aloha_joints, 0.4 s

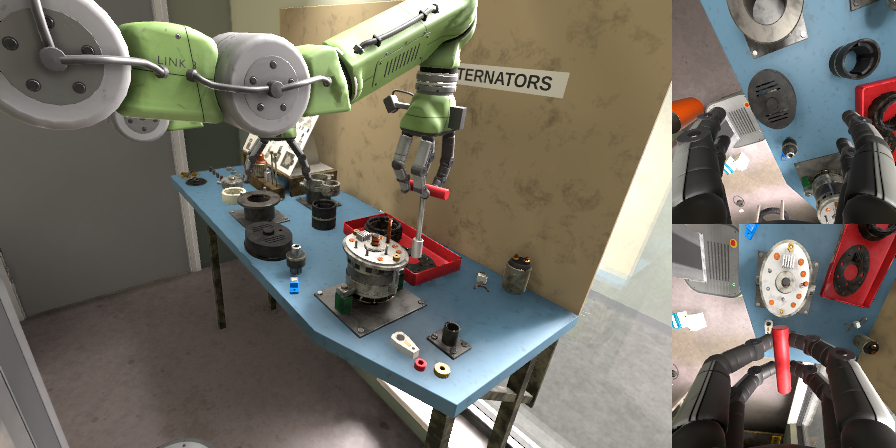R joints -1 -4 74 43 121 147 112, 535 -186 286, 0 0 -100, 98 18 0, 11, tips 18 -16 145, 18 10 145, -18 11 146, -18 -15 145. L joints 4 -8 43 77 121 146 -83, 480 226 194, 0 0 -100, 94 -34 0, 126, tips 18 73 147, 18 -74 147, -18 -74 147, -18 74 147. Torso joints 843. Base. Camera 64 -592 500, 54 73 -43, 82 -58 4
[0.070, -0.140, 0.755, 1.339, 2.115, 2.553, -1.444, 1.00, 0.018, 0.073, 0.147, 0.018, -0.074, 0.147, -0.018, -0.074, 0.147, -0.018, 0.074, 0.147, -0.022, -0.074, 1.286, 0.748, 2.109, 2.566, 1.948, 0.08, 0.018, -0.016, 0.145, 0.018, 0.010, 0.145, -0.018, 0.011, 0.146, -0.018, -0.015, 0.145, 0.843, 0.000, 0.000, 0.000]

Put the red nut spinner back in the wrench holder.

[0.070, -0.147, 0.768, 1.332, 2.116, 2.552, -1.444, 1.00, 0.018, 0.074, 0.147, 0.018, -0.074, 0.147, -0.018, -0.073, 0.147, -0.018, 0.074, 0.147, 0.108, 0.070, 0.943, 0.816, 2.296, 2.306, 2.142, 0.00, 0.018, 0.014, 0.128, 0.018, -0.030, 0.116, -0.018, -0.030, 0.115, -0.018, 0.026, 0.118, 0.842, 0.000, 0.000, 0.000]
